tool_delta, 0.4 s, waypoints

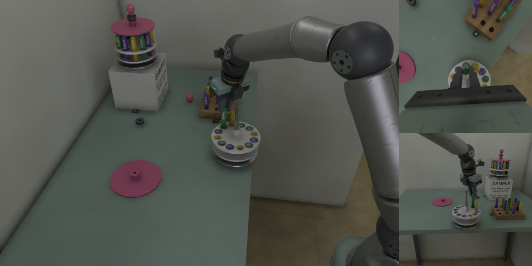R 67 616 897, -13 97 22, 86 0 52, 15. Base. Camera 767, -1 62 78, 100 2 0

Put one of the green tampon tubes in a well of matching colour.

R494500522500500500499
